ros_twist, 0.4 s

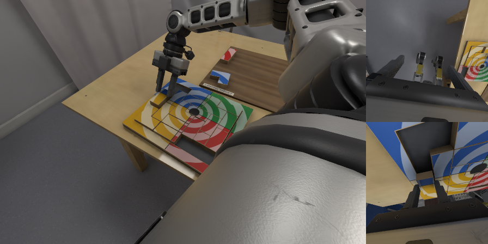R 444 -319 817, -8 48 -88, -98 -18 0, 38. L 388 111 1068, 0 0 -100, 0 -100 0, 110. Base. Head -46 52. Camera 93 -54 1189, 43 -45 -78, -72 -70 0

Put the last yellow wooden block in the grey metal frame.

right_twist: {linear: {x: -0.007, y: -0.001, z: -0.012}, angular: {x: -0.01, y: 0.01, z: 0.00}}
right_gripper: {position: 0.028}
left_twist: {linear: {x: 0.000, y: 0.000, z: 0.000}, angular: {x: 0.00, y: 0.00, z: 0.00}}
left_gripper: {position: 0.110}
cmd_vel: {linear: {x: 0.000, y: 0.000}, angular: {z: 0.000}}
head: {pan: 0.00, tilt: 0.00}
